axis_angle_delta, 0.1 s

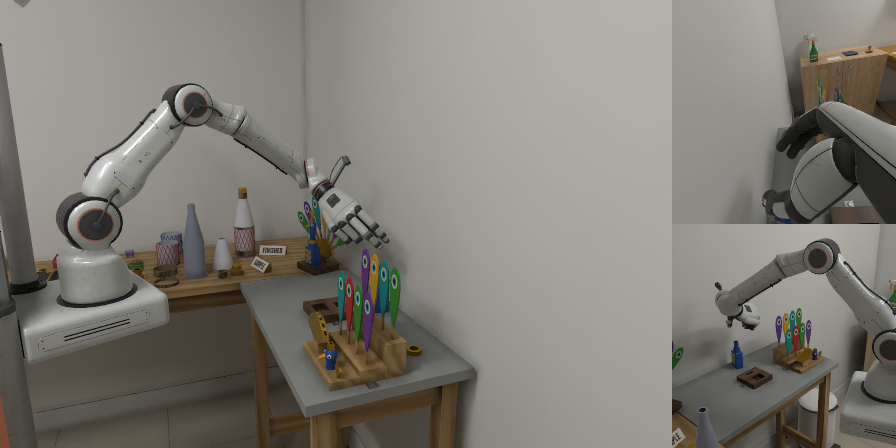R 750 -252 238, 56 -40 -72, -59 -81 0, 64, tips 21 24 176, 33 109 178, 9 109 177, -14 57 94, -30 55 85. Base. Camera -216 -1137 578, 66 72 -23, 74 -67 0

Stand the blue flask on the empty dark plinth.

position: 1.2 0.8 -4.2; rotation: 0.24 0.97 0.00 1.6; gripper: 6.5; thumb: 0.0 -0.1 0.0; index: 0.0 0.0 0.0; middle: 0.0 0.1 0.0; ring: 0.0 0.0 0.1; little: 0.1 0.0 0.0
